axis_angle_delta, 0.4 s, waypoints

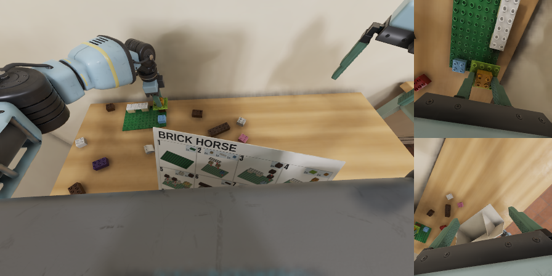R 400 -340 352, 0 0 -100, -65 -76 0, 110. L 658 184 71, 0 -1 -100, 100 8 0, 38. Base. Head -3 60. Camera 181 -4 550, 50 -3 -87, -5 -100 0

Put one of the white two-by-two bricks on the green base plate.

right position: 0.0 0.0 0.0
left position: 0.0 0.1 0.8; rotation: 0.03 0.01 -1.00 0.9; gripper: 5.1
base: 0.0 0.0 0.0
head: 0.3 -0.3
